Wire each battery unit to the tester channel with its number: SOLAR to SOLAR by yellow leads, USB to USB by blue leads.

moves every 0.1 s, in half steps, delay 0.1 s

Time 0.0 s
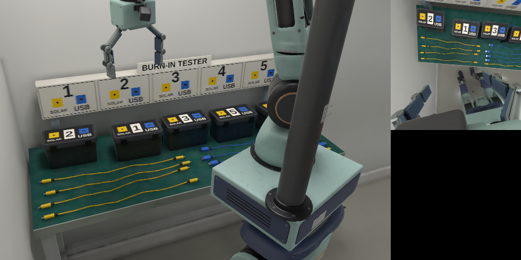C531 R463591477499600500573500568138e535495432

hold
B500500495
B500501482
B500502466
B501503451
B501503439
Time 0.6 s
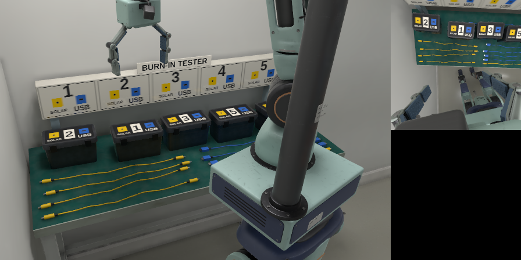C531 R467591483499600501578500563138e535495433

B501503434
B501503434
B501503441
B501503449
B500502463
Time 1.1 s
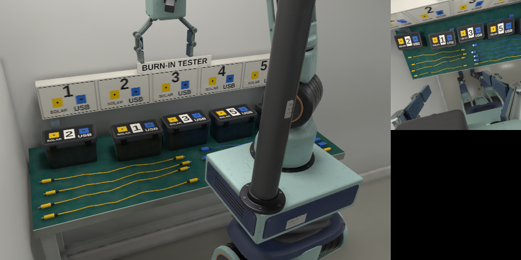C531 R483591503499600500590500543138e537495438

B500501482
hold
hold
hold
hold
